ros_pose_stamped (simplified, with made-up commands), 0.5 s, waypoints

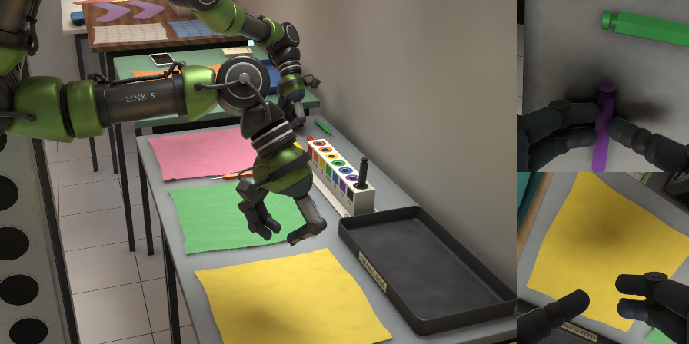R 283 -295 144, 0 0 -100, -59 81 0, 21, tips 0 -20 129, 12 19 130, -12 19 130. L 546 419 5, 0 0 -100, 13 -99 0, 7, tips 0 12 129, 12 -12 131, -12 -12 131. Base. Camera 48 -990 634, 25 85 -46, 96 -28 0
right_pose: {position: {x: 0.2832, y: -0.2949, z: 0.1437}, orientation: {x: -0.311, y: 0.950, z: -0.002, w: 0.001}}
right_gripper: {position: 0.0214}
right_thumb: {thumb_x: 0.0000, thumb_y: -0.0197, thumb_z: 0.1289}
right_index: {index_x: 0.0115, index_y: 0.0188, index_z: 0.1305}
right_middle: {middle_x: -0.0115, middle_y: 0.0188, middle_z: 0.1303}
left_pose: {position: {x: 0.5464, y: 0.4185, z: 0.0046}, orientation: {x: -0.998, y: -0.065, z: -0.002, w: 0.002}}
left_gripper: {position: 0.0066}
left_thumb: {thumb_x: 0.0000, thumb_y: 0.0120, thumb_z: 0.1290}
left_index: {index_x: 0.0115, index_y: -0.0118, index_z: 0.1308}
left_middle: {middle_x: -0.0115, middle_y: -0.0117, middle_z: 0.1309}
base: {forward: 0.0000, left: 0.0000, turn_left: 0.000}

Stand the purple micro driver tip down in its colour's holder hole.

right_pose: {position: {x: 0.2832, y: -0.2950, z: 0.1436}, orientation: {x: -0.311, y: 0.950, z: -0.001, w: 0.002}}
right_gripper: {position: 0.0216}
right_thumb: {thumb_x: 0.0000, thumb_y: -0.0189, thumb_z: 0.1289}
right_index: {index_x: 0.0115, index_y: 0.0190, index_z: 0.1304}
right_middle: {middle_x: -0.0115, middle_y: 0.0189, middle_z: 0.1303}
left_pose: {position: {x: 0.5462, y: 0.4185, z: 0.0050}, orientation: {x: -0.998, y: -0.065, z: -0.001, w: 0.002}}
left_gripper: {position: 0.0111}
left_thumb: {thumb_x: 0.0000, thumb_y: 0.0149, thumb_z: 0.1291}
left_index: {index_x: 0.0115, index_y: -0.0143, index_z: 0.1309}
left_middle: {middle_x: -0.0115, middle_y: -0.0142, middle_z: 0.1309}
base: {forward: 0.0000, left: 0.0001, turn_left: 0.000}
